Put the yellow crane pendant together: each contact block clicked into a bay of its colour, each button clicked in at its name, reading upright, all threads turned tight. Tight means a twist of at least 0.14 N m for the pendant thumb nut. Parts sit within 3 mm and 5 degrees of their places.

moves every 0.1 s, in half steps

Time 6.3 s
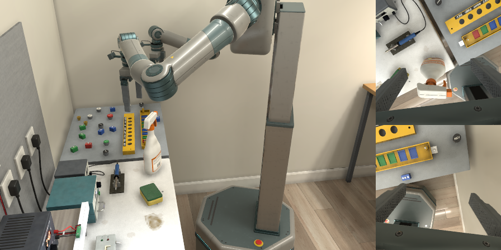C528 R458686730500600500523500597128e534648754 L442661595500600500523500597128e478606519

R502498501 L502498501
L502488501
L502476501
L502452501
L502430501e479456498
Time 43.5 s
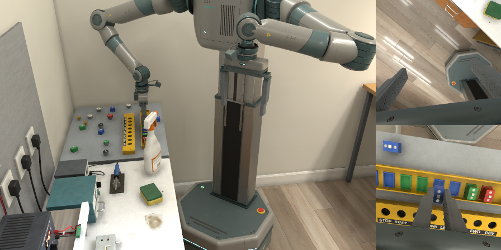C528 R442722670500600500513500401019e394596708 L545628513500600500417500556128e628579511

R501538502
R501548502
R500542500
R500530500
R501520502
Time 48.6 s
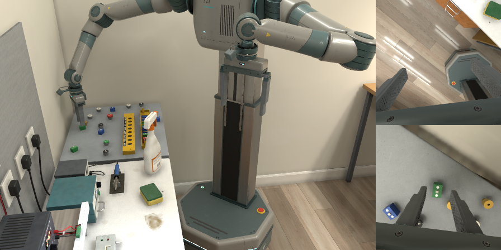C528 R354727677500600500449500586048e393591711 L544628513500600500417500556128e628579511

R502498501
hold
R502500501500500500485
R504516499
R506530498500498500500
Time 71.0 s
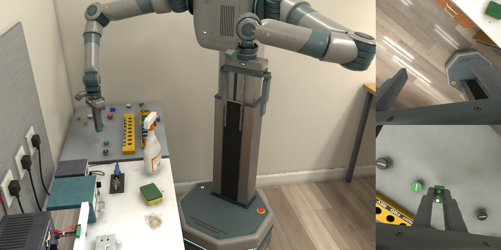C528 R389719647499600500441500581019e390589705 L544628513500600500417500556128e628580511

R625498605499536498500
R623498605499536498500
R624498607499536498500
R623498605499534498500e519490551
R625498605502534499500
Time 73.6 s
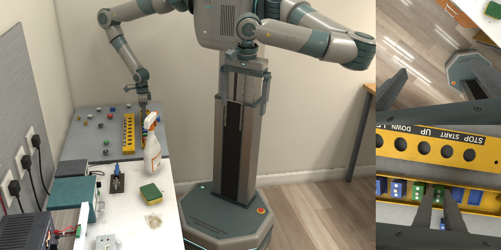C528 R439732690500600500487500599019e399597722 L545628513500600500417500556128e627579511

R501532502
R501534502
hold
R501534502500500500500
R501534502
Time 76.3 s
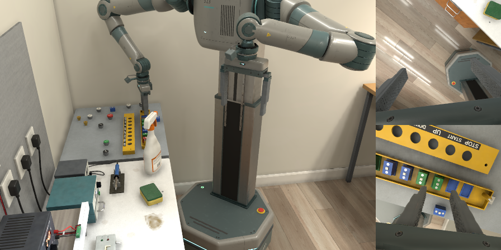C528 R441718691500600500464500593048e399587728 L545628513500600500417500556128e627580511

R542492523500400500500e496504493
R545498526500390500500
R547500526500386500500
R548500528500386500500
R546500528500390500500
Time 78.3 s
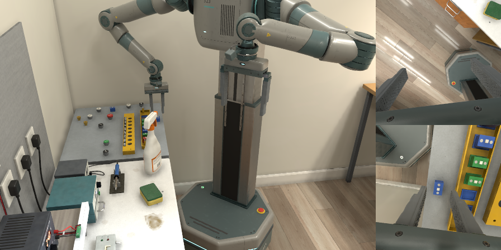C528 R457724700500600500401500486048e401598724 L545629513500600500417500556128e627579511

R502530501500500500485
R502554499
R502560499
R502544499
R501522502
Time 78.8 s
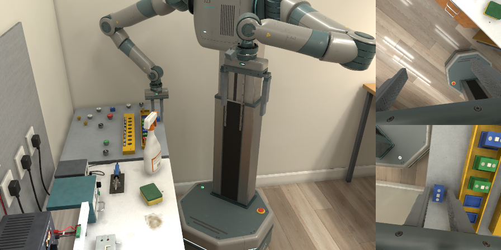C528 R457733700500600500401500486033e402604721 L544629513500600500417500556128e627579511

hold
hold
hold
R502500501500500500467
hold
hold
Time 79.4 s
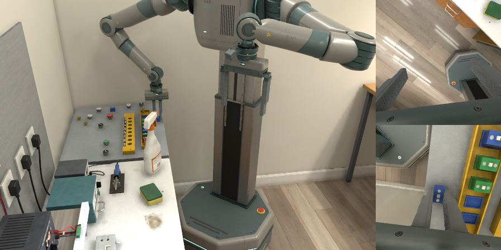C528 R457734700500600500401500486019e402605721 L545628513500600500417500556128e627579511

hold
R502494499
R502470499
R500442500500502500500
R494422502500516500500
R486420502500534500500
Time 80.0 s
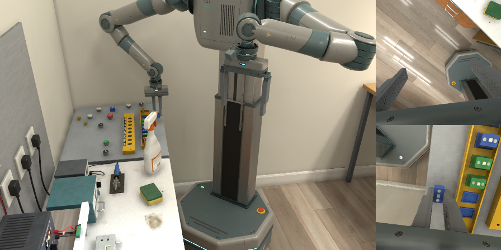C528 R456726700500600500401500489019e401599724 L544629513500600500417500556128e627579511

R475442501500560500500
R466470500500582500500
R458492500500600500500
R454498501500610500500
R452498500500614500500
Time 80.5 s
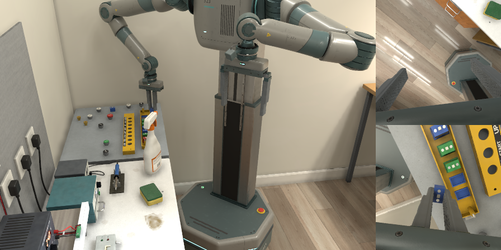C528 R449719700501600500412500547019e401589730 L545629513500600500417500556128e627579511

R452498502501614502500
R456500500501610502500
R461502501498602501500
R466510500498582501500e498492499
R475518499498560501500e495504489
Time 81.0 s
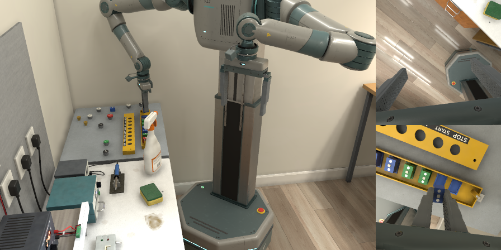C528 R440720700500600500471500596019e401584733 L545628513500600500417500556128e627579511

R485518500500536500500e495508489
Re498508492
hold
hold
hold
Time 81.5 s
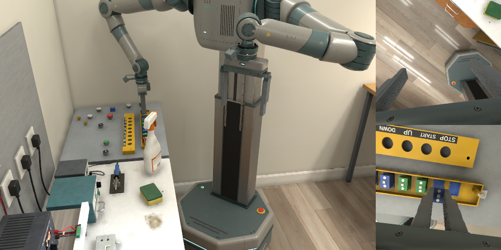C528 R438722700500600500487500599019e401585731 L544628513500600500417500556128e627580511

hold
R504518501
R504538501
R504548501
R502542501
R500530500
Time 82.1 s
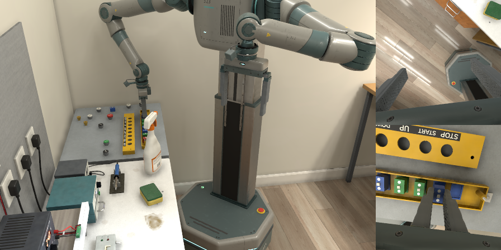C528 R438729700500600500487500599019e401591729 L544628513500600500417500556128e627580511

R501522502
R502520501
R502524501
R502528501
R502534501
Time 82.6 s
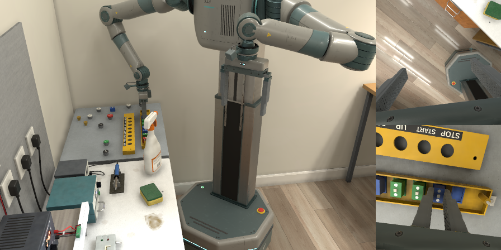C528 R438732700500600500487500599019e401594728 L545628513500600500417500556128e627579511

hold
R502536501
hold
hold
hold
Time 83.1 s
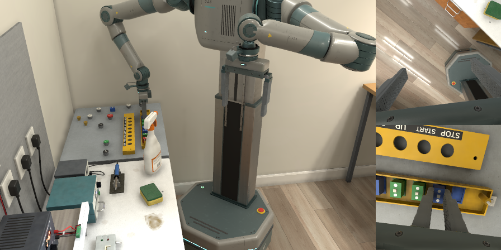C528 R438733700499600500487500599019e401594728 L545629513500600500417500556128e627580511

R502520501
R502510501
R502502501
R502494501
R502492501
hold
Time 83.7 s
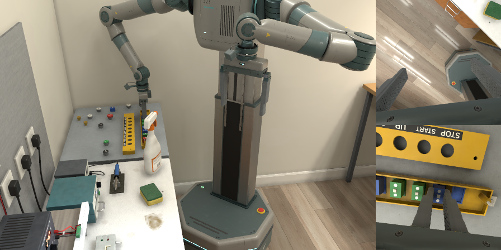C528 R438733700500600500487500599019e401595728 L544628513500600500417500556128e627580511

hold
hold
R502492501500500500510
R502492501500500500508
hold
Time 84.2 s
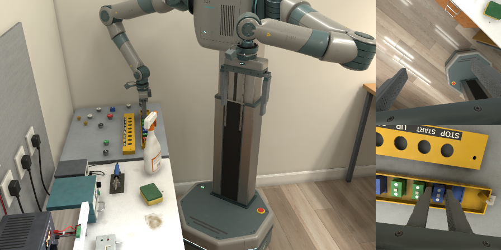C528 R438732700500600500487500599027e401594728 L545628513500600500417500556128e627579511

hold
R501488502
R501468502
R501452502
R502450501
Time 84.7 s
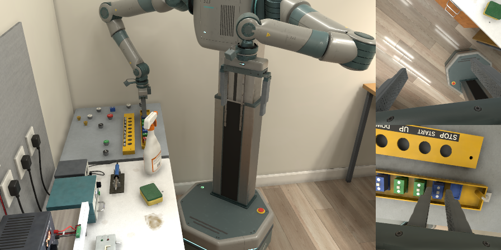C528 R438727700500600500487500599027e401590730 L544628513500600500417500556128e627579511

R492452488500500500521
R473450466
R456448450
R450450444
R462460455
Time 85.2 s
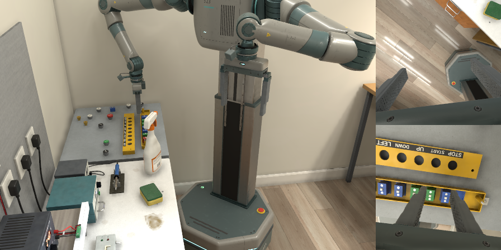C528 R431716692500600500487500599048e400581732 L544628513500600500417500556128e627580511

R479476473
R493490492
hold
hold
hold
B500500504
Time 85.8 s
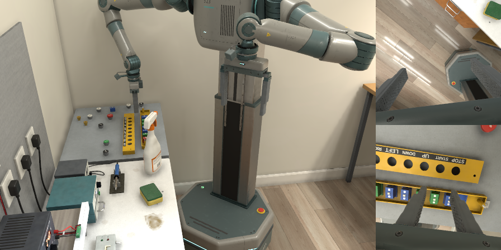C528 R429714689500600500487500599048e400579732 L545628513500600500417500556128e627579511

B498499513
B496498527
B494497542
B493496555
B492495565
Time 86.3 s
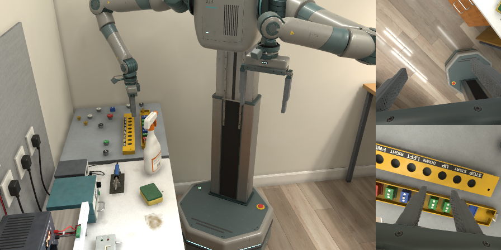C528 R426714675500600500473500596048e393579717 L565628516500600500410500544128e644579523

B491495571
B491495575
B491495577
B491494575
B491495569
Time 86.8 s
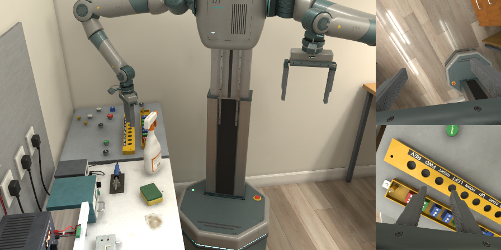C528 R426714646500600500448500586048e383579678 L603629531500600500402500518128e677579558

B492496561
B494497551
B495497538
B497498523
hold
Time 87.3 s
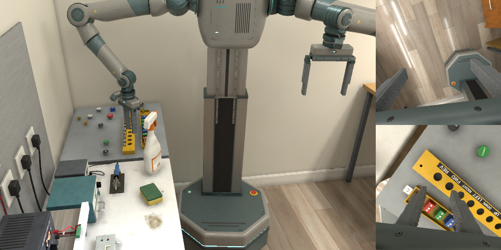C528 R430714632500600500437500577048e383580654 L621629542500600500400500504128e692580584

hold
hold
hold
hold
R494500521500486500500
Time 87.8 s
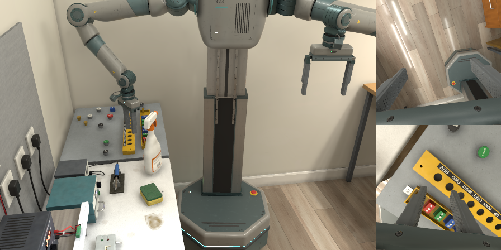C528 R430714632500600500437500577048e383579654 L620628542500600500400500504128e692580584

R483502542500468500500
R468504576500444500500
R459506602500424500500
R449506624500406500500
R446506633500398500500
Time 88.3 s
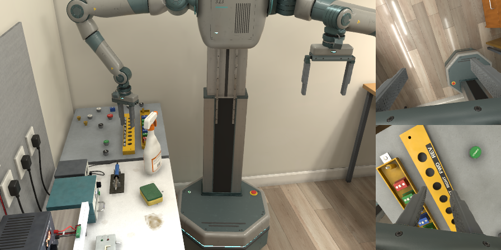C528 R422716650500600500407500537048e382574658 L620628542500600500400500504128e692580584

R443506638500394500500
R443508640500394500500
R443508640500394500500
R443506640500394500500
R443504638501394502500
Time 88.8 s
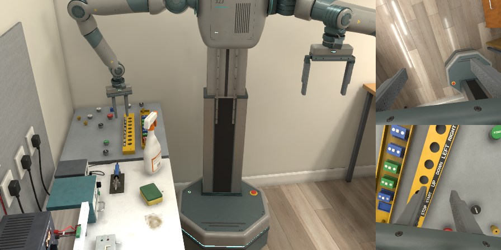C528 R409717680500600500408500460048e382572662 L620628542500600500400500504128e692580584

R443502638501394502500
R445500637500394500500
R445498637500396500500
R445498637500394500500
R445498637501396502500e511568509
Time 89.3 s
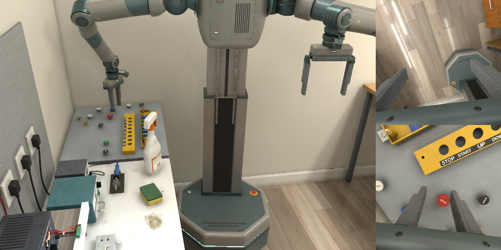C528 R397718710500600499465499406048e383579664 L620628542500600500400500504128e692580584

R447498632501398502500
R450500621501406502500
R458512598501424502500
R470526574501444502500e522562531
R485544542501468502500e519550530
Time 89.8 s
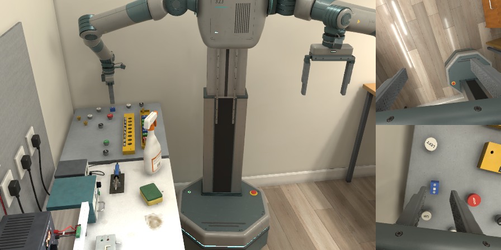C528 R387720732500600499524499403048e387596668 L620628542500600500400500504128e692580584

R493550519e516538526
R499540504e511524516
hold
R501504502
hold
hold
